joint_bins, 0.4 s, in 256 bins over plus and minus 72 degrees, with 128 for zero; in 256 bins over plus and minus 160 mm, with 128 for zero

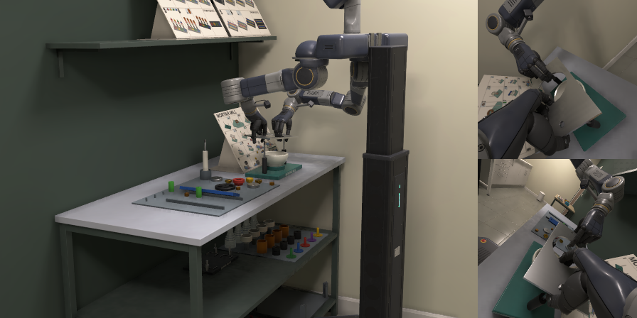R joints 49 58 -64 57 97 -94 -90, 507 -250 143, -4 17 -98, -4 98 18, 42, tips 15 17 123, 23 78 125, 6 71 124, -10 43 56, -22 42 51. L joints 10 78 -93 65 98 -54 -40, 519 -77 160, 4 7 -100, -4 100 7, 29, tips 17 -15 123, 16 -74 124, 6 -45 63, -10 -43 56, -22 -42 51. Torso joints 707. Base. Camera -1113 2171 644, 60 -77 -20, -79 -61 -1

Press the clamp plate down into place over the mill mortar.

123 131 128 122 129 122 120 72 128 128 128 128 128 128 128 128 128 128 128 128 128 128 128 133 130 122 141 121 136 150 39 128 128 128 128 128 128 128 128 128 128 128 128 128 128 128 128 128 128 128
